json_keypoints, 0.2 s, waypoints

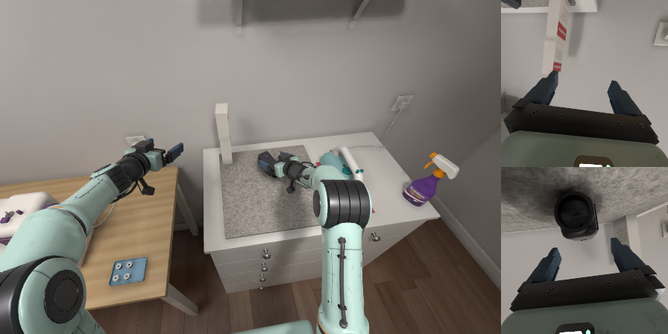R 621 -196 97, 83 31 -46, -35 94 0, 94. L 566 184 283, 87 -33 -36, 36 93 0, 94. Camera 32 -12 753, 65 -10 -76, -15 -99 0
{"right": {"points": [521.0, -232.9, 151.5, 641.0, -249.4, 96.8, 601.4, -142.5, 96.4]}, "left": {"points": [461.4, 224.2, 326.2, 586.2, 237.3, 282.6, 545.5, 130.9, 282.9]}}

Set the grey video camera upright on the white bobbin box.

{"right": {"points": [523.0, -233.2, 139.5, 643.0, -249.7, 84.8, 603.4, -142.8, 84.4]}, "left": {"points": [461.6, 223.7, 326.5, 586.3, 237.1, 282.7, 545.7, 130.6, 283.0]}}
